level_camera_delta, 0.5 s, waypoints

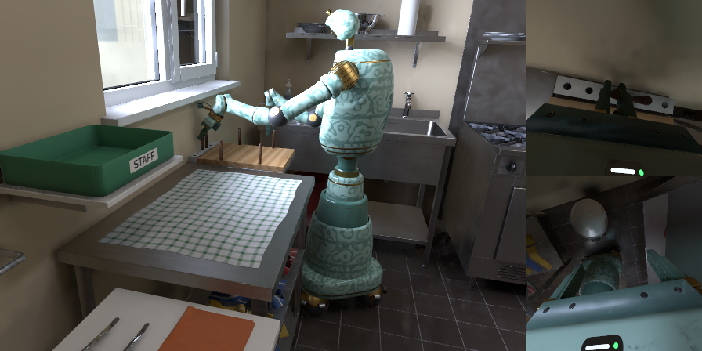R 57 513 2185, 0 100 0, 26 0 97, 110. L -289 452 1782, -56 82 15, 25 -1 97, 13. Base. Camera 1413, 1 34 94, 100 -3 0

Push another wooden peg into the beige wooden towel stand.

R500500500 L501474500500500500487 B500500500
